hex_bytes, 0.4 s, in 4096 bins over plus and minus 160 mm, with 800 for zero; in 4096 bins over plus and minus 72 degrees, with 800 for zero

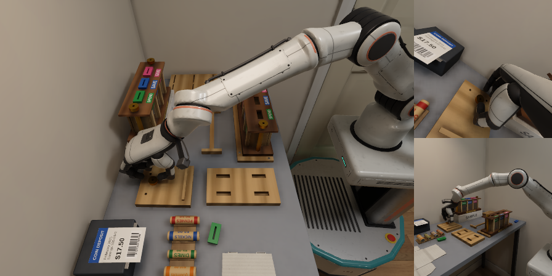R -184 584 379, -3 100 0, -100 -3 3, 21, tips 24 37 155, 24 97 156, 9 62 105, -14 57 94, -30 55 85. Base. Camera 620, -2 73 68, 100 3 0

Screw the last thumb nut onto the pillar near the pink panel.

7FB7F68D0800800800E578008008008127BF802800800800800800800800800800800800800
